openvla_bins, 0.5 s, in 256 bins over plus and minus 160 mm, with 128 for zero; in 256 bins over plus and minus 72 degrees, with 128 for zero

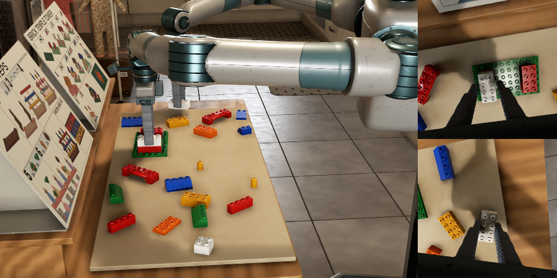R -93 -118 1870, 2 91 40, 27 -39 88, 30. L -163 -6 1616, 2 91 41, -4 -41 91, 43. Base. Camera 711, -2 -91 -41

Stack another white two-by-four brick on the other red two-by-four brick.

94 153 50 128 111 121 31 123 139 68 129 156 141 86 128 128 128
